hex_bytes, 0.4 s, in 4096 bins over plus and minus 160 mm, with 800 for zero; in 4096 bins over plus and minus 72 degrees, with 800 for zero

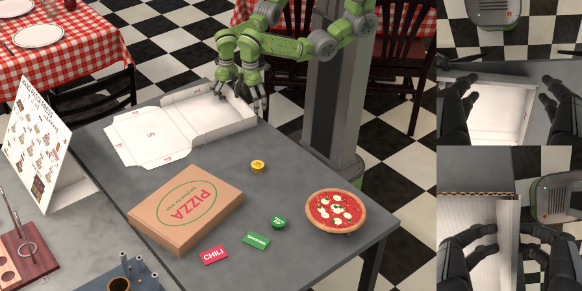R -1 1237 1831, 0 100 0, 87 0 49, 25, tips 18 -24 131, 18 17 131, -18 15 131, -18 -24 130. L 86 1166 1687, 1 100 -1, 53 -2 -84, 110, tips 18 64 147, 18 -62 147, -18 -64 147, -18 64 146. Base. Camera 1241, -2 63 77, 100 3 0

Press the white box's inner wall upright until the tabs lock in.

800800800800800800FFF8008CA78A8006FC7638006FE75F80092775785776D8AF81B7F88421E3800800800800800800800800800800800800800800800
